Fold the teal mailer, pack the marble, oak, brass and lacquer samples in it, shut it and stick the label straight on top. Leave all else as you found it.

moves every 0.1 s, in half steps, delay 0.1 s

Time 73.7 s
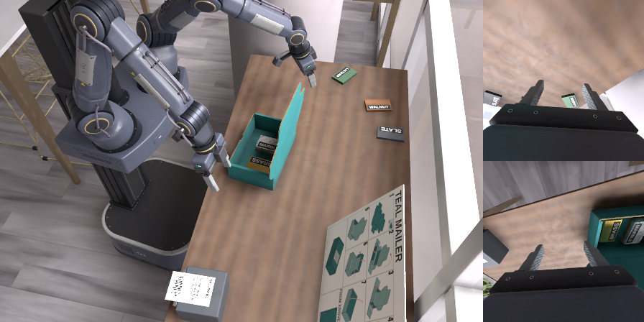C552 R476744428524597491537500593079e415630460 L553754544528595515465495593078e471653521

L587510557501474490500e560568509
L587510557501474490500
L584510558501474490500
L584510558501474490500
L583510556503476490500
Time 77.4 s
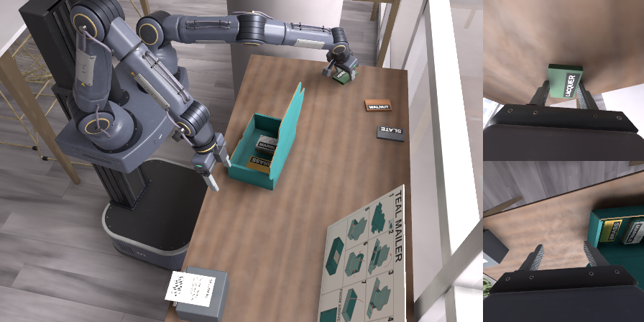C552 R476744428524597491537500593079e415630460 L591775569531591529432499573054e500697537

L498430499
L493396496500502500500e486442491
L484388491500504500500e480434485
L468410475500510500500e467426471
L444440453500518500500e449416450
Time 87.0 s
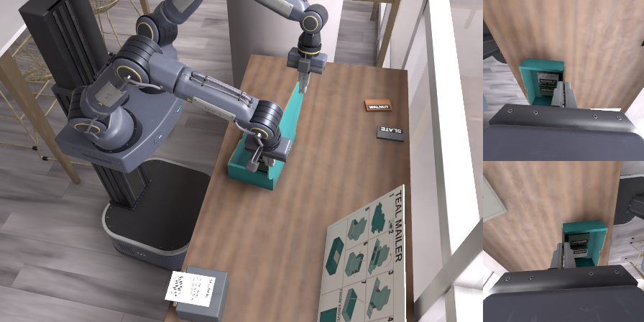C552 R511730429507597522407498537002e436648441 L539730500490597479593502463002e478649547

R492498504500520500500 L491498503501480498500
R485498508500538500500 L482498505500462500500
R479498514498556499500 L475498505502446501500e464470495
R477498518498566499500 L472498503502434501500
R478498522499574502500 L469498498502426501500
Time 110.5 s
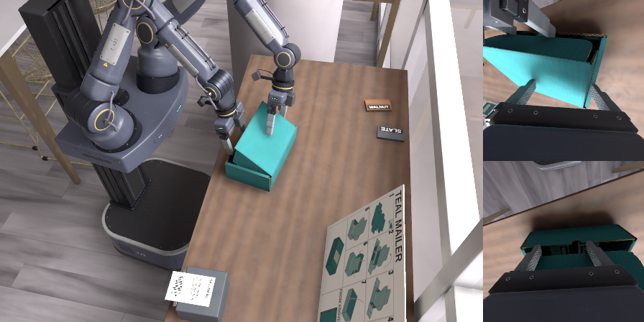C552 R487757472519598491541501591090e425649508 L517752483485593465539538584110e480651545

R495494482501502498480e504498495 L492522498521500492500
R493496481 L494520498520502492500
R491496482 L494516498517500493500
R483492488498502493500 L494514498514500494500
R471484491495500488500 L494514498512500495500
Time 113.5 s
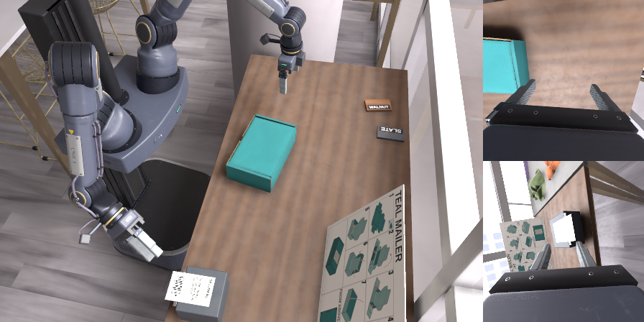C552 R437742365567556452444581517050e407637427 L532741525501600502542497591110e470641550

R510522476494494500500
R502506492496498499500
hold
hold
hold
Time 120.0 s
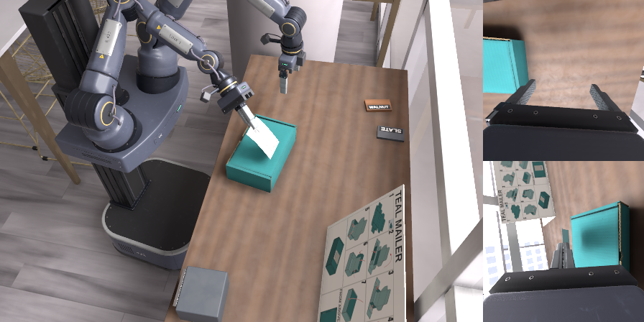C552 R503732466553560440441577525000e408667535 L532741525501600502542498591110e470641550

R511500525
hold
hold
R498498499
hold
hold
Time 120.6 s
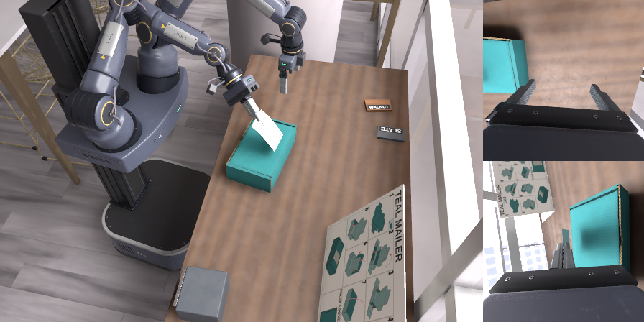C552 R505732471552560440441576525000e407672538 L532741525501600502542498591110e470641550

Re504488493
Re504476487
Re506470481
Re506472481
R497510497e509482486
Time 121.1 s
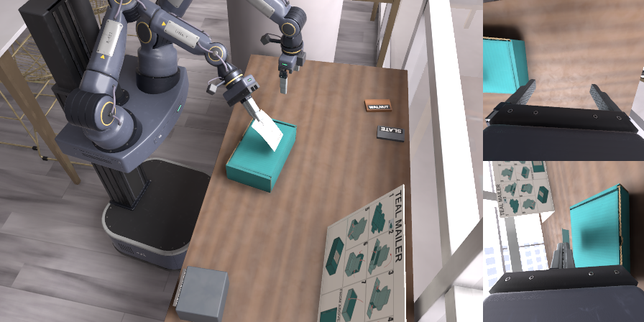C552 R505732471552561440441576525000e408668536 L532742525501600502542498591110e470641550

R496524494501500498500e512500495
R496534494e514512502
R495532496
R487536502
R474546509
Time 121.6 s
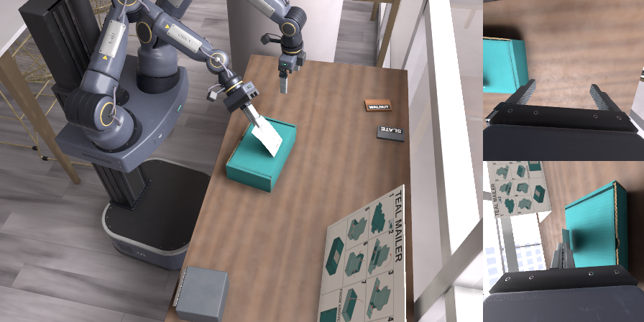C552 R505739470553560440441577526000e410668535 L532741525501600502542498591110e470641550

R470554514
R472554510
R479548508
R484538503
R491526501
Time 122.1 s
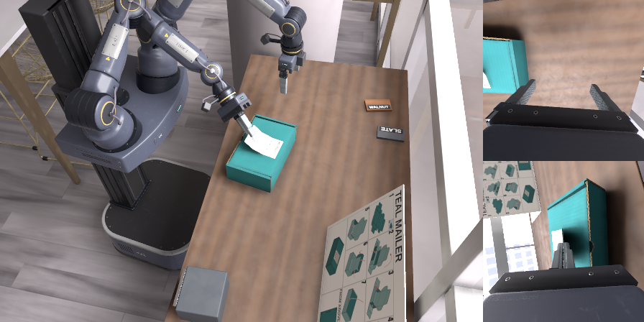C552 R499752473553560440441577525000e408677540 L532741525501600502542498591110e470641550

R496516501e506506500
R496508501e508494494
Re510482489
Re514474483
Re514472481
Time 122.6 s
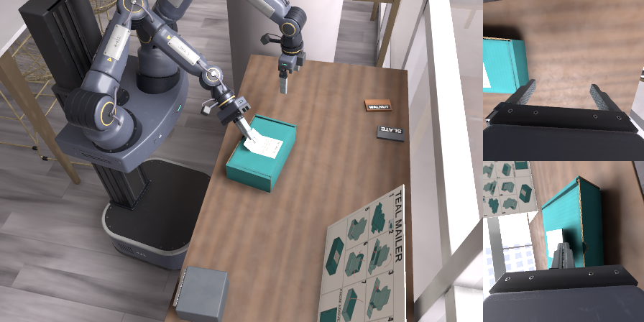C552 R498755473553560440441577525000e409678540 L532741525501600502542498591110e470641550

Re514472481
Re514474481
R498498499500502500512e514474481
R498496499
R498492499
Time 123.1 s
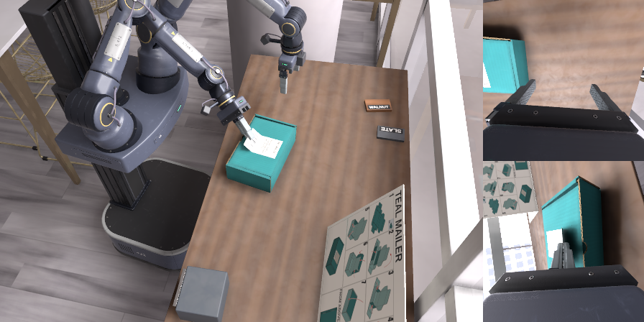C552 R498755473553560440442577526000e412671536 L532741525501600502542498591110e470641550

hold
hold
hold
R496496501
R489490507
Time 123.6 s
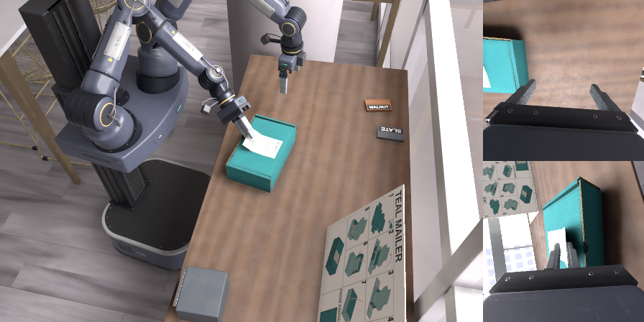C552 R498754473552560440442577526012e413670535 L532741525501600502542498591110e470641550

R482482515
R478476522
R476474524
R482480515
R489490507
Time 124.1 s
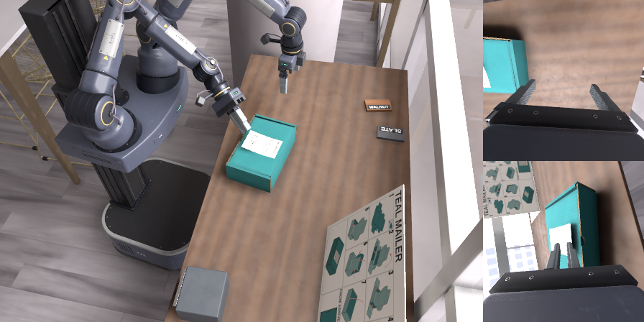C552 R494749478552560440442577526012e406666535 L532741525501600502542498591110e470641550

hold
hold
R498498499
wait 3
R497500497
hold
hold
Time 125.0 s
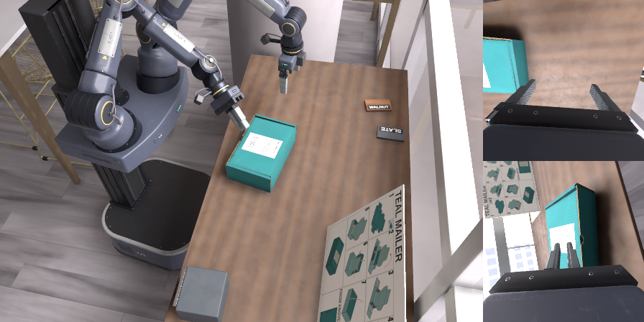C552 R493749479552560440442577526012e405665535 L532741525501600502542498591110e470641550

hold
R526492483505492497488
R557488466512486495500
R573500454514482494500
R574514452513482494500
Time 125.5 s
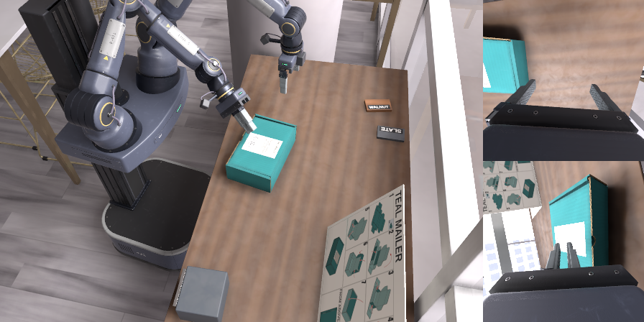C552 R501748474557562446441577526007e410663532 L532741525501600502542498591110e470641550

R574522452513482494500
R568522457513484494500
R543528472508488496500
R514530490503494497500
R498526499
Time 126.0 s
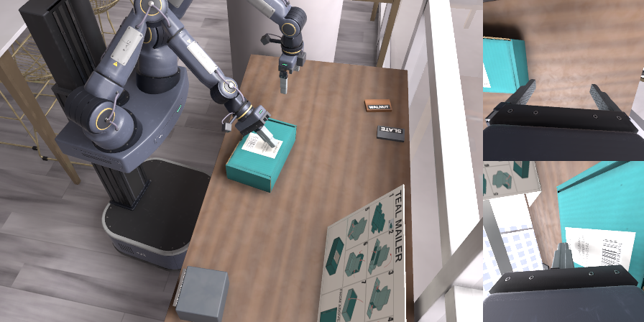C552 R517754465565564459441577526000e429666523 L532742525501600502542498591110e470641550

R496518499
R498510499
R496506499
R491490501
R481476507
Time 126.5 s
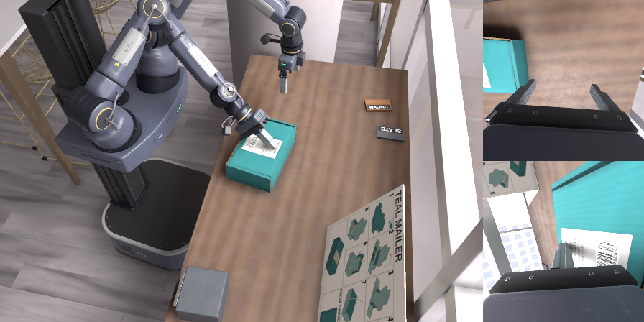C552 R517757465567563460442577525000e430671526 L532741525501600502542498591110e470641550

R459478516
R447492521
R459508516
R482518505
R496522499
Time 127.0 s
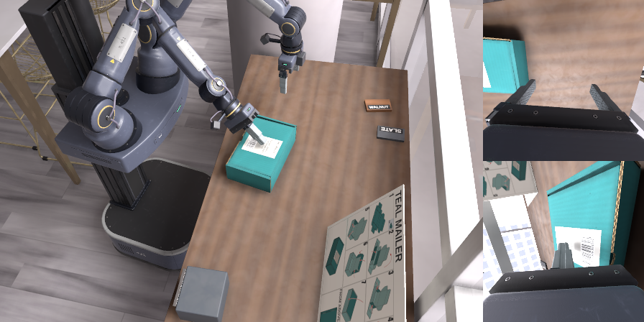C552 R508755469566563460442577525000e421668529 L532741525501600502542498591110e470641550

R499518497
hold
R497506501
R491490503
R480476508
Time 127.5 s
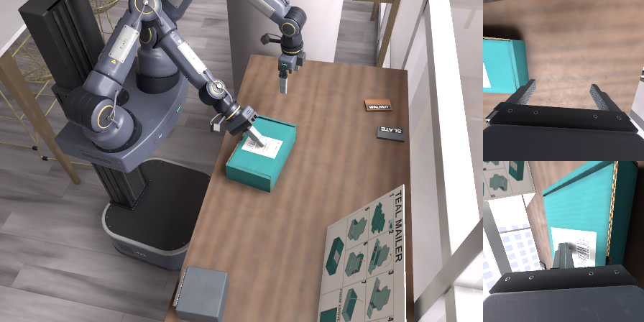C552 R508757468566563460442577525000e422671531 L532742525501600502542498591110e470641550

R461478517
R447492521
R460510514
R482518505
R496520499
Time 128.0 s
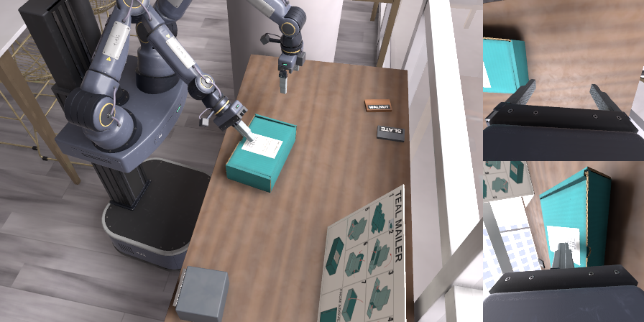C552 R500755472566563460442577525000e413668534 L532741525501600502542498591110e470641550

R500518500
hold
R498502499
R492468498
R483430493501500503540
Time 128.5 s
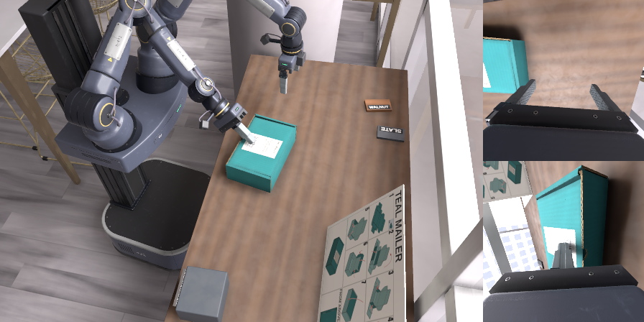C552 R499757472566563460442577526000e414672536 L532741525501600502542498591110e470641550

R460416481502500501540
R445430474500500500540
R458458480500500500540
R483484493500500500540
R497498497500500500535e502492492
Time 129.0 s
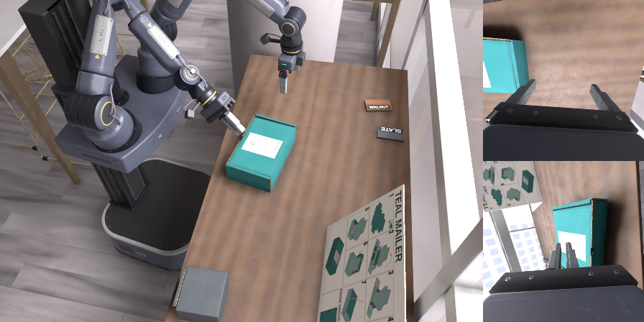C552 R491741468566564461441577526016e403654527 L532741525501600502542498591110e470641550

R498500499e504494493
Re504494493
hold
Re504494493
hold
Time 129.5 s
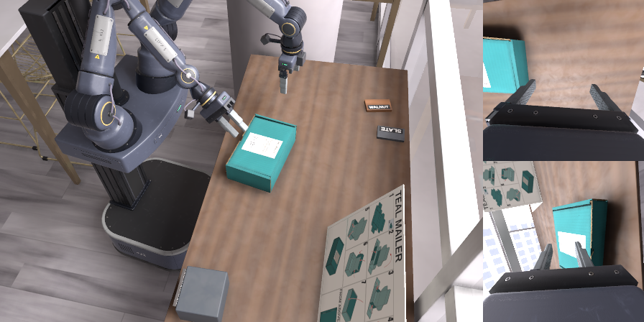C552 R491741468566564460441577526044e404652525 L532741525501600502542498591110e470641550

Re503492490
Re504492489
Re506490489
Re506490489
R498500499e506490487
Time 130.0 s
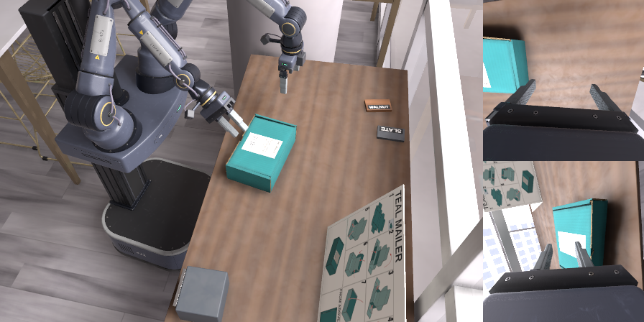C552 R491741468566564460441577526044e404650523 L532741525501600502542498591110e470641550

R498500499e507488483
Re507484479
Re509478471
Re515472459
Re520464443
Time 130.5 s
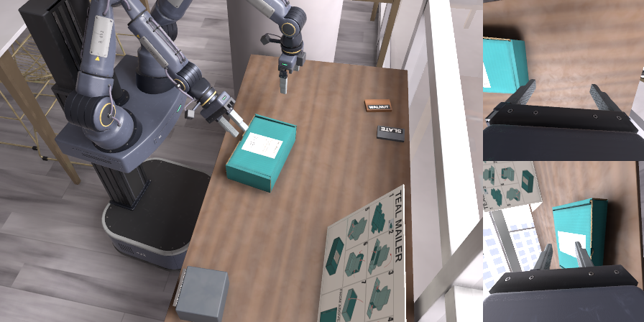C552 R491741468566564460441577526044e406646518 L532742525501600502542498591110e470641550

R489492496500500500540e511458432
R463468484500500500540e474452437
R438448472500500500540e432452451
R431442467500500500540e414460462
R440452472500500500540e418470467
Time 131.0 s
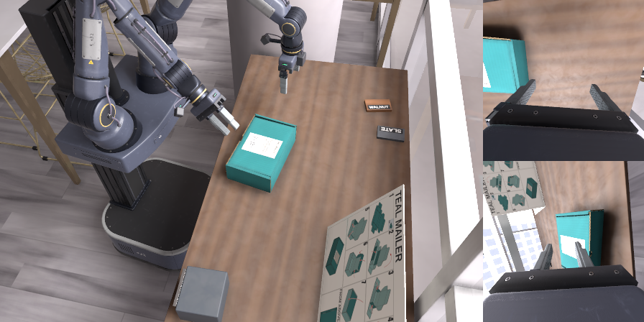C552 R482734464566564460441577526046e401635504 L532741525501600502542498591110e470641550

R462470481500500500540e448484479
R480486489500500500540
R492496498498500499528
R496498499
hold
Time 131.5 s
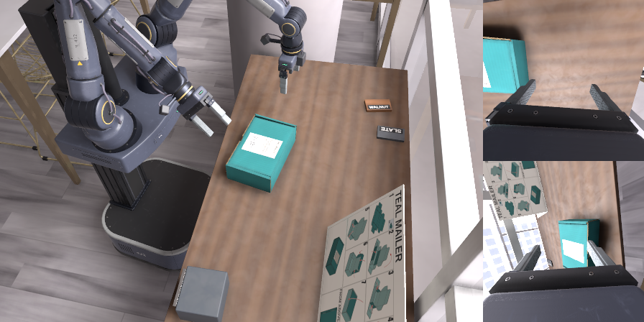C552 R475729461566564460441577525100e389630498 L532741525501600502542498591110e470641550

R498498499
hold
hold
hold
hold
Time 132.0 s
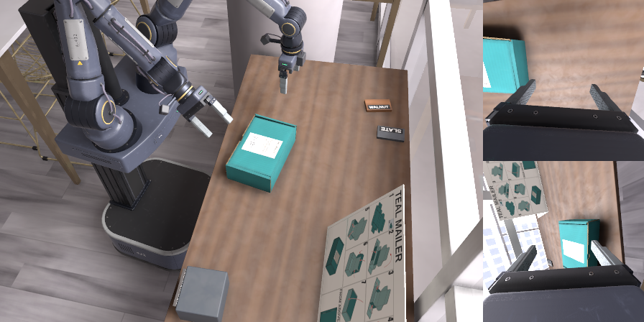C552 R475729461566564460441577525110e389631498 L532741525501600502542498591110e470641550

hold
hold
hold
hold
hold
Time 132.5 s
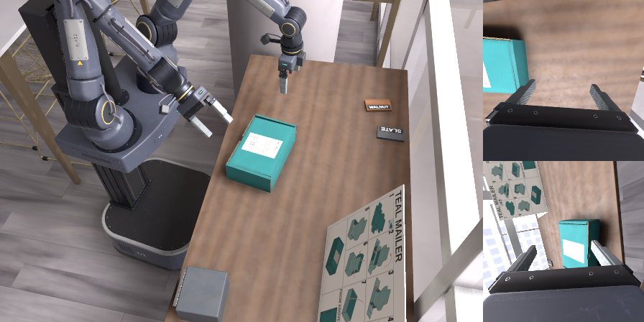C552 R475729461566564460441577525110e389631498 L532741525501600502542498591110e470641550

done
